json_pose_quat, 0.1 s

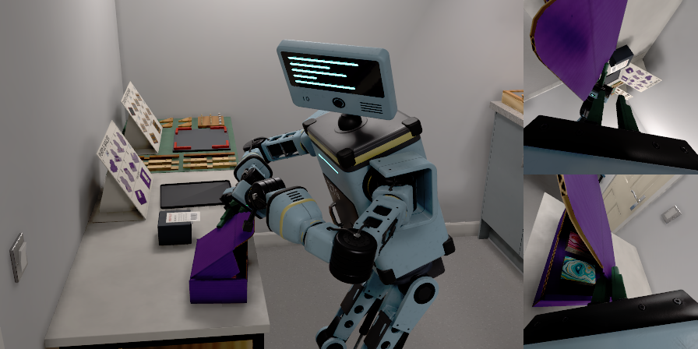R 463 -66 134, 65 65 -39, 59 -10 80, 6. L 435 43 249, 21 -83 -52, 75 -21 63, 22. Base. Camera 761 1591 969, -23 -90 -37, -97 25 -1
{"right": {"position": [0.463, -0.066, 0.134], "rotation": [0.076, 0.501, 0.668, 0.546], "gripper": 0.006}, "left": {"position": [0.435, 0.043, 0.249], "rotation": [0.476, 0.767, 0.413, -0.117], "gripper": 0.022}, "base": [0.000, 0.000, 0.000]}

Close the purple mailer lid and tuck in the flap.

{"right": {"position": [0.463, -0.066, 0.131], "rotation": [0.080, 0.502, 0.667, 0.544], "gripper": 0.000}, "left": {"position": [0.423, 0.027, 0.232], "rotation": [0.474, 0.774, 0.401, -0.125], "gripper": 0.052}}
